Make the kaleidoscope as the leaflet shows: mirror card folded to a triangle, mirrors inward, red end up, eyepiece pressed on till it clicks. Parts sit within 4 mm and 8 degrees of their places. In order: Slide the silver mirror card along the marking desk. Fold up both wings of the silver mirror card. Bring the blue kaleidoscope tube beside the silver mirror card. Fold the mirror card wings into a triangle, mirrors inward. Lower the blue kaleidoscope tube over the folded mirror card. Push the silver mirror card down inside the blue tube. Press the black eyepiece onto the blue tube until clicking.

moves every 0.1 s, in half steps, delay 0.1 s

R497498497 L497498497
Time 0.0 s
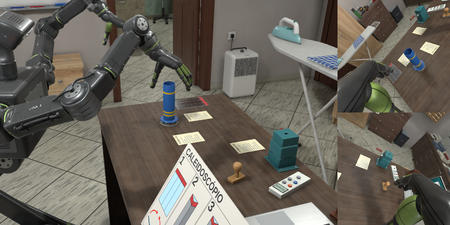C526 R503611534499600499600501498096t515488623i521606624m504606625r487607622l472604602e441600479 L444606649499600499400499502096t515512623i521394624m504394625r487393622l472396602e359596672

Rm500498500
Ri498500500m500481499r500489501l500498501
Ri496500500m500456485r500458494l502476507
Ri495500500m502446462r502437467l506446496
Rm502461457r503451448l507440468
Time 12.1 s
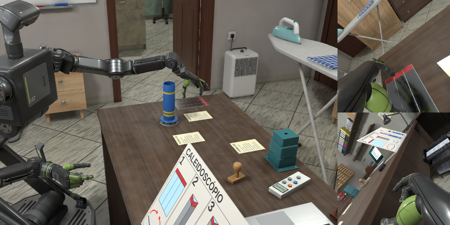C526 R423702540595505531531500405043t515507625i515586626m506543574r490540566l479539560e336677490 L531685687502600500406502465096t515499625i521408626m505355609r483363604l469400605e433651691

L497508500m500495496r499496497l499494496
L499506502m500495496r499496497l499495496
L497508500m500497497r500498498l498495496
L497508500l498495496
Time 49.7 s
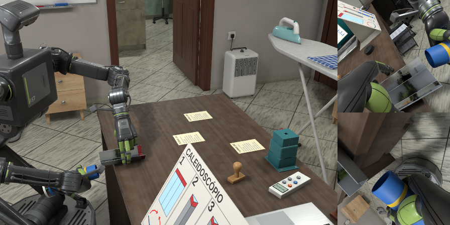C526 R417701540470500595526596508013t516533621i521562623m504561622r488561620l472573609e354649477 L456689552500600500469500595096t515512623i523394624m506394625r490460567l479461560e442646651

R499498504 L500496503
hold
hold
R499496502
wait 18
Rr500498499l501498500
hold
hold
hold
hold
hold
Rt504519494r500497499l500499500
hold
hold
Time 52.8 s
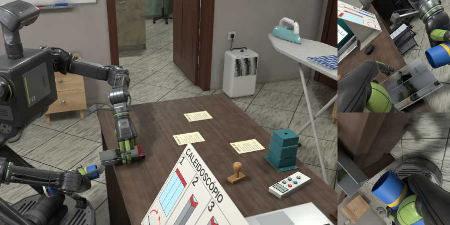C526 R417701540470500595526596508014t516533622i521562623m504561622r488559620l473573609e355649477 L456689552500600500469500595096t515512623i523394624m506394625r490460567l479461560e442646651

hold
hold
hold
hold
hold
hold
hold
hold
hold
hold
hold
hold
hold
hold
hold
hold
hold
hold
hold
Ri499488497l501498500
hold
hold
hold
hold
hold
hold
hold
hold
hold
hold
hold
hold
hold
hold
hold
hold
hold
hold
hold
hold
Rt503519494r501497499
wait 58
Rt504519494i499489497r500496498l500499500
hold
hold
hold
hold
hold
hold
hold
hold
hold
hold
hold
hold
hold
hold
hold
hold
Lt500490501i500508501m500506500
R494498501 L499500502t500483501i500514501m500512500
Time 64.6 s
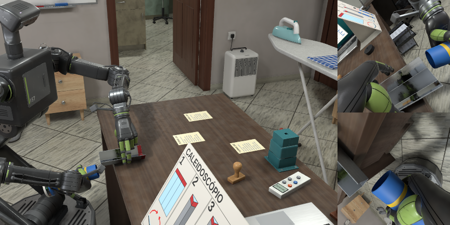C526 R417701540470500595526596508014t516533622i521562623m504561622r488559619l472573609e355649477 L456689552500600500469500595096t515512623i523394624m506394625r490460567l479461560e442646651

R490496500 L499502502t500485501i500513500m500512500
R487496500499498502500 L499502502503500500500t500487500i500511500m500512500
R487496500 L502502501t500499500i500512500m500512500
R489496504498496499500 Li500513500m500512500
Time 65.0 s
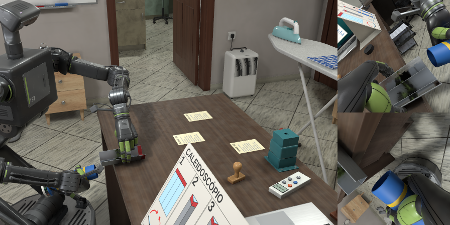C526 R415701540469500595525596508014t516533622i521562623m504561622r488559619l472573609e353649477 L456689552500600500469500595071t515495624i523410625m506408625r490460567l479461560e442646651

R494494508498494499500 Li500512500m500512500
R496494512498492499500 Lt500497500i500499500m500499500
R497494513498492499500 Lt500492500i500496500m500497499r500500498l500500498
R497492513497492497500 Lt500493501i500497500r500500497
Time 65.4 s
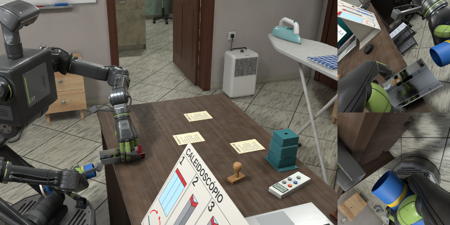C526 R414700541465501594526596509014t516533622i521562623m504561622r488559619l472573609e354649477 L456690552500600501469499595060t515496624i523422626m506421625r490460567l479461560e442646650

R496492512496492499500 Lt500494500i500503500m500502500r500500497l500500497
R496494512497492500500 Lt500497500r500500497
R501494511498496499500 Lm500503500l500499498
R507496511498498499500 Lt500497500i500504500m500503500r500499498
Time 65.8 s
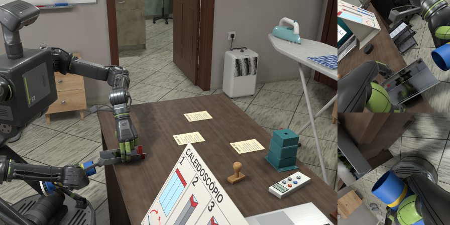C526 R413699543460503591527596509014t516533622i521562623m504561622r488559619l472573609e355649478 L456690552500600501469499595054t515489625i523420626m506419625r490460563l479461557e442646650

R508496509
R509496508499498502500 Lt500496500m500502500
R508496506t503518495r500498499l501498499 Lt500496500i500503500m500502500
Lm500502500
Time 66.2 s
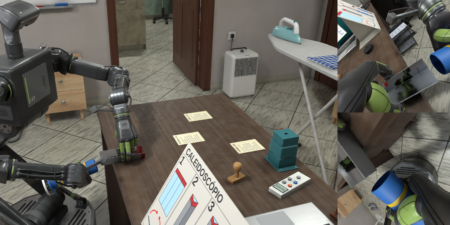C526 R415699545458503591527596509014t516533622i521562623m504561622r488559619l472573609e358649478 L456690552500600501469499595050t515487625i524423626m506422625r490459561l479460555e442646650

Lt500496500i500504500m500503500
L497500503
Lt500496499i500503499m500503499
L499500502t500495499i500503499
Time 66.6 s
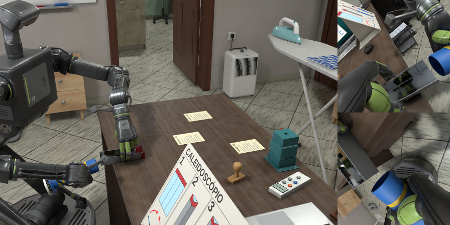C526 R415699545458503591527596509014t516532622i521562623m504561622r488559619l473572608e358650479 L456690552500600501469499595045t515485625i524426626m506424625r490459561l479460555e442646650

Lm500502500
hold
Li500503500m500502500
hold
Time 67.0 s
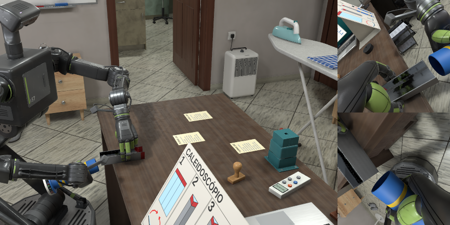C526 R415699545458503591527596509014t516532622i521562623m504561622r488559619l473572608e358650479 L456690552500600501469499595040t515482624i524427625m506426625r490459561l479460555e442647650

Rt504519494 Lt500497500
hold
Lt500496500m500502500
Li500503500
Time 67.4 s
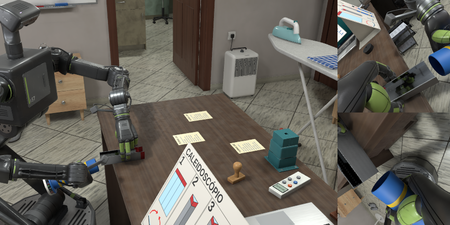C526 R415699545458503591527596509014t516532622i521562623m504561622r488559619l473572608e358650479 L456690552500600501469499595039t515481624i524429625m506427625r490459561l479460555e442647650

L497502503
L497506503m500502500
L499508502
L500508503t501499500m500501500
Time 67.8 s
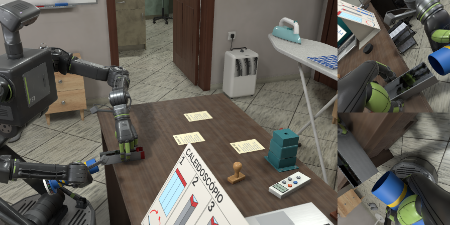C526 R415699545458503591527596509014t516532622i521562623m504561622r488559619l473572608e358650479 L456690552500600501469499595036t515480624i524430625m506429625r490459561l479460555e442647650

L499510502r500500501l500500501
L499510502i499501500
L499494502t500499500r500500502l500501502
hold
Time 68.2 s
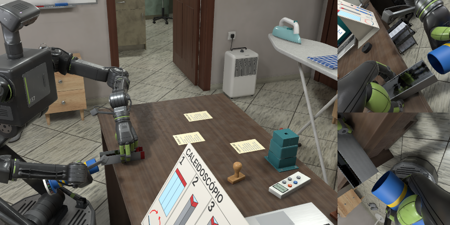C526 R415699545458503591527596509014t516532622i521562623m504561622r488559619l473572608e358650479 L456692551500600501469499595037t515481624i524430625m506429625r490459562l478460556e441648650

Li500501500m500500501
Lm500500501
L497496503
hold
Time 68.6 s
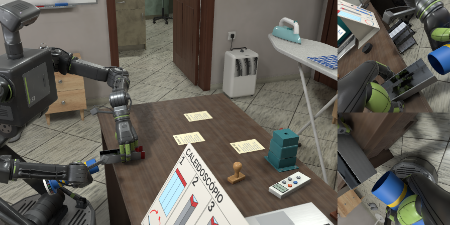C526 R415699545458503591527596509014t516532622i521562623m504561622r488559619l473572608e358650479 L456692552500600501469499595039t515482624i524429626m506428626r490459563l478461557e441648650

Lm500501499
Lr500500501
Lt500498500l501500501
hold
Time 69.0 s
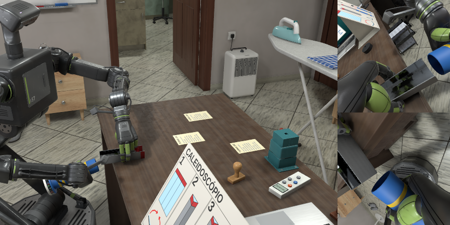C526 R415699545458503591527596509014t516532622i521562623m504561622r488559619l473572608e358650479 L456691552500600501469499595039t515482625i524429626m506428625r490459564l478461557e441648650

hold
Lt500494500
Lt502482500
Rl500498500
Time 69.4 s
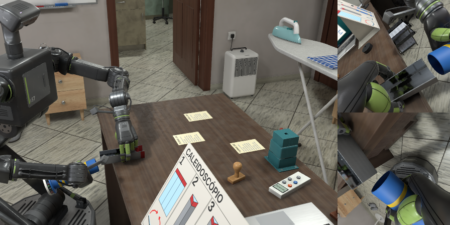C526 R415699545458503591527596509014t516532622i521562623m504561622r488559619l473572608e358650479 L456691552500600501469499595039t515482625i524429626m506428625r490459564l479461558e441648650

Lt501487499i500503499m500502499
Lt500493499i500506499m500504499
Lm500505499
Li499506499
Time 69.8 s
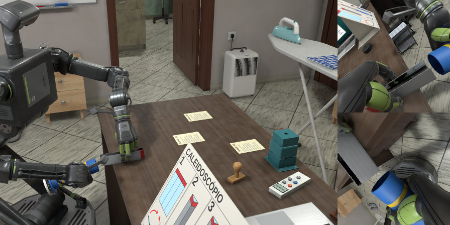C526 R415699545458503591527596509014t516532622i521562623m504561622r488559619l472572608e358650479 L456691552500600501469499595032t516474626i524428626m506427625r490459564l479461558e441648650

hold
hold
Lt500488497
Lt501481495
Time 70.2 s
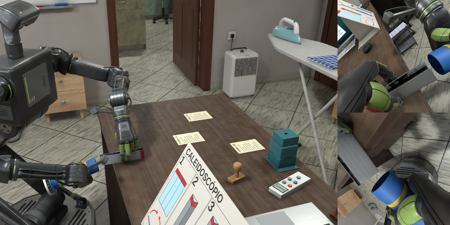C526 R415699545458503591527596509014t516532622i521562623m504561622r488559619l472572608e358650479 L456691552500600501469499595031t516475626i524429626m506428625r490459564l479461558e441648650

Lt501478494
Lt502476493
Lt502479493
Lt501487495
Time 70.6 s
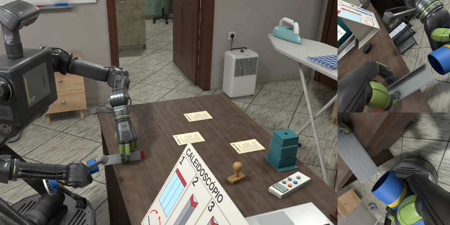C526 R415699545458503591527596509014t516532622i521562623m504561622r488559619l472572608e358650479 L456691552500600501469499595016t516459623i524429626m506428625r490459564l479461558e441647650

hold
Lt494530508
Lt494535509
Lt494537506
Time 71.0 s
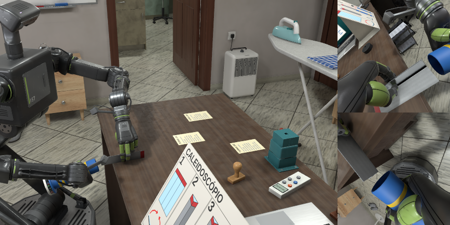C526 R415699545458503591527596509014t516532622i521562623m504561622r488559619l472572608e358650479 L456691552500600501469499595006t516453621i523433625m506431625r490459564l479461558e441647650

Lt496530500
Lt499510499
Lt502488499
Lt500502497
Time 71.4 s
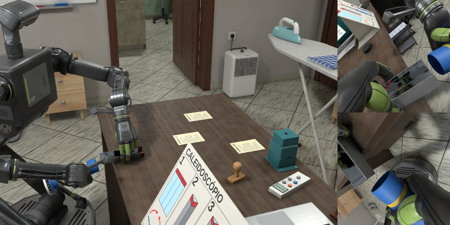C526 R415699545458503591527596509014t516532622i521562623m504561622r488559619l472572608e358650479 L456692552500600501469499595046t509494626i523433625m506431625r490459564l479461558e441648650

Lt502490498
Lt503475498
Lt503478500
Lt503478498
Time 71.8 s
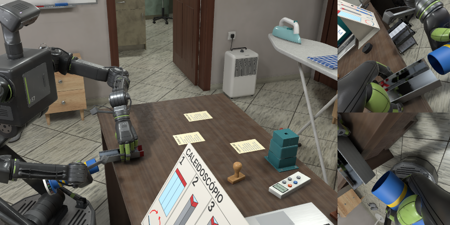C526 R415699545458503591527596509014t516532622i521562623m504561622r488559619l472572608e358650479 L456692552500600501469499595035t511482625i523432625m506430625r490459564l479461558e441648650

Lt504475495
Lt505473492
Lt505475491
Lt503486494
